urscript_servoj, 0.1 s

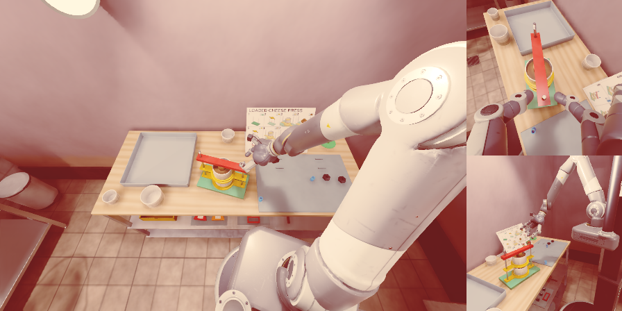R joints 3 21 22 133 60 32 -47, 448 274 306, 8 59 -80, 99 -13 1, 39, tips 0 -33 176, 30 124 157, 0 29 178, -30 124 157. Torso joints 942. Base. Head 19 55. Camera 7 180 980, 54 19 -82, 33 -94 0
servoj([0.0512, 0.3644, 0.3761, 2.3256, 1.0501, 0.5536, -0.8182])
rq_move(190)
set_thumb([0.000, -0.033, 0.176])
set_index([0.030, 0.124, 0.157])
set_middle([0.000, 0.029, 0.178])
set_ring([-0.030, 0.124, 0.157])
set_torso([0.942])
set_base([0.000, 0.000, 0.0000])
set_head([0.3390, 0.9659])

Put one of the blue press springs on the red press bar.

servoj([0.1977, 0.4157, 0.3846, 2.3949, 1.2000, 0.5722, -1.0779])
rq_move(186)
set_index([0.030, 0.125, 0.157])
set_middle([0.000, 0.031, 0.178])
set_base([0.000, 0.000, 0.0001])
